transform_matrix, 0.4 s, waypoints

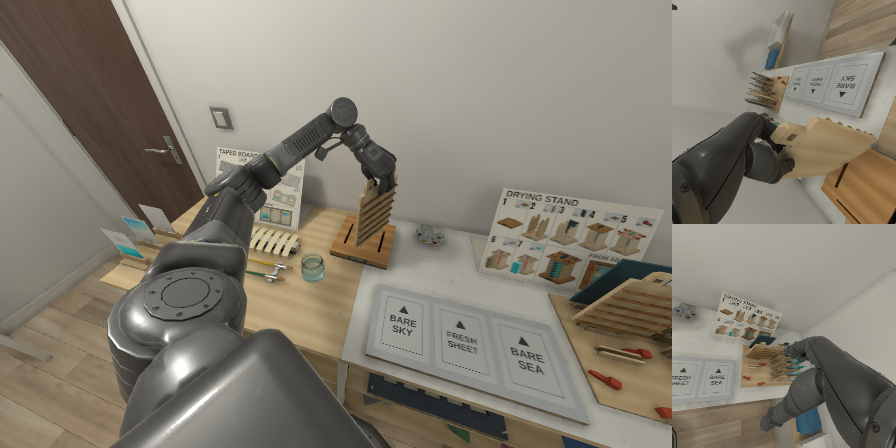R 463 -232 628, 0 0 -100, 100 0 0, 96, tips 15 -12 123, 21 106 124, 4 106 125, -13 107 122, -28 104 102. L 523 364 316, 38 0 -93, -1 100 0, 4, tips 15 -35 124, 24 -54 125, 6 -55 125, -10 -43 56, -22 -42 51. Base. Head 46 42. Camera 51 60 671, 52 53 -67, 72 -70 0
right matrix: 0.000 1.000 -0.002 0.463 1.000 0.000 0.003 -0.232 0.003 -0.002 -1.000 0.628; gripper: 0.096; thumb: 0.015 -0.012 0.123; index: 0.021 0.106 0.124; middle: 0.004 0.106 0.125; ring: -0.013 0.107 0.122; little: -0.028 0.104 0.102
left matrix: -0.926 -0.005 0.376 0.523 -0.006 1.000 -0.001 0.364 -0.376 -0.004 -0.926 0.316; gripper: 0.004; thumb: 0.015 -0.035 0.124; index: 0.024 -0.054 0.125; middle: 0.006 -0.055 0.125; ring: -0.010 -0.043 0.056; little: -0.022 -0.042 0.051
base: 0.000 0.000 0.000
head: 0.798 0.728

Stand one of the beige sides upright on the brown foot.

right matrix: -0.002 1.000 -0.001 0.461 1.000 0.002 -0.002 -0.224 -0.002 -0.001 -1.000 0.630
left matrix: -0.927 -0.007 0.376 0.522 -0.009 1.000 -0.003 0.371 -0.375 -0.006 -0.927 0.316; gripper: 0.000; thumb: 0.017 -0.050 0.119; index: 0.022 -0.047 0.122; middle: 0.005 -0.048 0.122; little: -0.021 -0.042 0.051
head: 0.795 0.728
